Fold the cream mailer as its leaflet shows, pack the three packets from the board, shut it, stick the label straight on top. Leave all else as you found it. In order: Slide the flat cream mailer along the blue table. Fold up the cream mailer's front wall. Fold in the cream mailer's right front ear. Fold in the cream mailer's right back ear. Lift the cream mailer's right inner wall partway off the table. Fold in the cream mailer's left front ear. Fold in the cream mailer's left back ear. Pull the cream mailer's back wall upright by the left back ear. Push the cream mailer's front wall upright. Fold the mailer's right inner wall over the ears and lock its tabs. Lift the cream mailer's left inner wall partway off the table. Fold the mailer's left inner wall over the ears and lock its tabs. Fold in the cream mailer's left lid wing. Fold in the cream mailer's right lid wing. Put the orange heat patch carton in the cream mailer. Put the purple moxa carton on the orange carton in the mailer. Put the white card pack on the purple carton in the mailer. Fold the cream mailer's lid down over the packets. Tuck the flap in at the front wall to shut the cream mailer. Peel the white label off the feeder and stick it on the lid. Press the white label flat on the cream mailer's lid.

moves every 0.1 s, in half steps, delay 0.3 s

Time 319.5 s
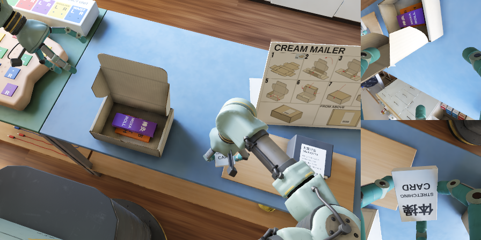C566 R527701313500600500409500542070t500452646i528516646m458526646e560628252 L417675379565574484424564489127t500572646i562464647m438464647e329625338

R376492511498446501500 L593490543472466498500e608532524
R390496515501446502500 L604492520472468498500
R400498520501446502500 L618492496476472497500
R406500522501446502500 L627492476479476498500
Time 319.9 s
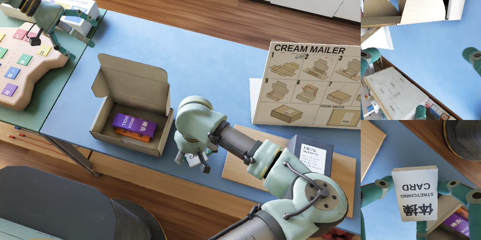C566 R504700313501600500401501514070t500452646i528516646m458526646e555628266 L428672393570570485431562463127t500572646i562464647m438464647e345627344

R410500527501446502500 L629492465483480499500
R412502533500446500500 L630494460485484500500
R412504548500448500500 L628494459489488499500e587498503
R411506565502448499500 L625496458e590494500
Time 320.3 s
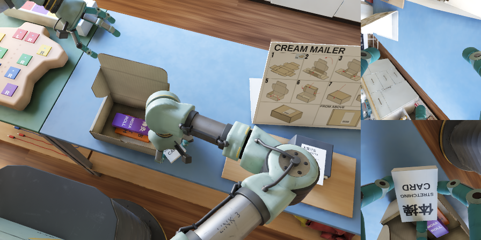C566 R486700317500600500402500482070t500452646i528516646m458526646e544630282 L448671394573567486439555443127t500572646i562464647m438464647e361630347

R410508582502450501500 L619496459498496499500
R411510594501450502500 L612494462
R418520594500456500500 L581496471
R427532589500462500500 L547496482
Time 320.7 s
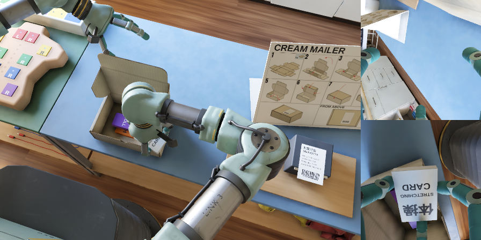C566 R474701323500600500409500458070t500452646i528516646m458526646e536632291 L466671389574566487443552436127t500572646i562464647m438464647e370630347

R447554566502472499500
R466572546t501510499i484492494m512495499
R484576524
R495566510e477562492
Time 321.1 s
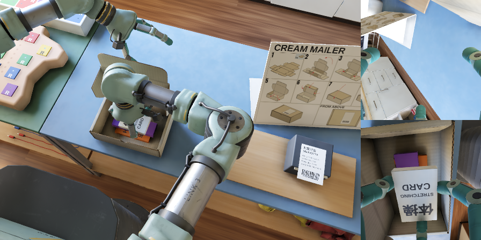C566 R462704338500600499423499437070t500452646i528516646m458526646e521636301 L480670384574566487443551436127t500572646i562464647m438464647e381629347

R499544502t501509499i484491493
hold
hold
Rt501509499i485491494m514496498
